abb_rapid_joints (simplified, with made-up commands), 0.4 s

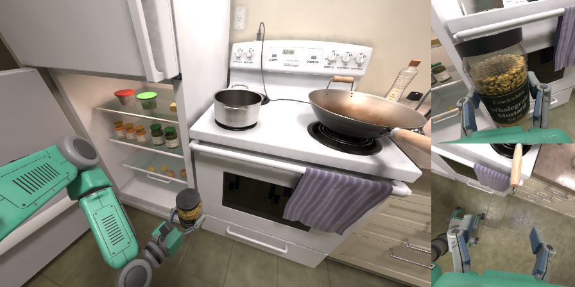R joints 158 60 64 121 -63 -95 51, 371 -331 1171, 34 -5 -94, 8 -99 8, 99. L joints 75 35 33 130 -48 102 125, 392 196 754, 96 -26 -8, -26 -97 0, 80. Torso joints 234. Base. Head 17 36. Camera 127 30 1254, 77 24 -59, 30 -95 0
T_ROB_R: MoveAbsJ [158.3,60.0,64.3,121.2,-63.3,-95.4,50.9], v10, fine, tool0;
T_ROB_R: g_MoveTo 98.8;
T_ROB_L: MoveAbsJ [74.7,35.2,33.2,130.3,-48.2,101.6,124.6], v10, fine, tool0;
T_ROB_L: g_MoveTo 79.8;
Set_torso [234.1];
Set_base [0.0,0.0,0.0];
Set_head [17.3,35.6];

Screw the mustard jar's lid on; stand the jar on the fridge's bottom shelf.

T_ROB_R: MoveAbsJ [158.2,59.2,64.5,121.0,-63.1,-95.2,51.3], v10, fine, tool0;
T_ROB_L: MoveAbsJ [74.9,35.6,33.0,130.3,-48.5,101.4,125.0], v30, fine, tool0;
T_ROB_L: g_MoveTo 71.2;
Set_base [5.1,14.8,-0.5];
Set_head [17.4,35.4];
